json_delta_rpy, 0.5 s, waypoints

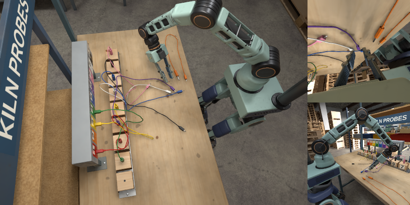R 397 -154 67, -34 55 -76, -85 -52 1, 30. Base. Camera 614 405 1008, -11 -40 -91, -98 17 4

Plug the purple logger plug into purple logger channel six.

{"arm": {"position": {"x": -17.6, "y": 34.3, "z": -34.1}, "rotation": {"roll": 0.0, "pitch": -0.3, "yaw": 0.3}, "grip": 0.15}, "base": {"forward": -0.1, "left": 0.0, "turn_left": 0.0}}
